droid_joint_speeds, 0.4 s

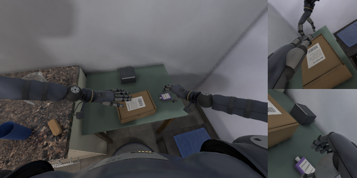R joints 32 79 -75 116 -11 -9 79, 438 -270 78, 24 21 -95, 81 50 32, 65, tips 15 7 125, 21 87 125, 4 87 125, -12 88 122, -28 89 109. L joints 97 48 -136 120 -27 6 98, 377 74 134, -1 -26 -96, -15 95 -26, 29, tips 56 -104 74, 27 -144 96, 5 -151 105, -18 -145 97, -40 -123 85. Torso joints 771. Base. Head -6 56. Camera 121 -8 670, 56 -6 -83, -11 -99 0

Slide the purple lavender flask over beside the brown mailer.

[0.70, -0.21, -0.51, -0.02, 1.13, -0.78, -0.50, 0.33, 0.000, 0.000, 0.000, 0.000, 0.000, 0.000, 0.000, 0.000, 0.000, 0.000, 0.000, 0.000, 0.000, 0.000, 0.000, 0.00, 0.00, 0.00, 0.00, 0.00, 0.00, 0.00, 0.70, 0.000, 0.000, 0.000, 0.000, 0.000, 0.000, 0.000, 0.000, 0.000, 0.000, 0.000, 0.000, 0.000, 0.000, 0.000, 0.000, 0.000, 0.000, 0.000, 0.00, 0.00]
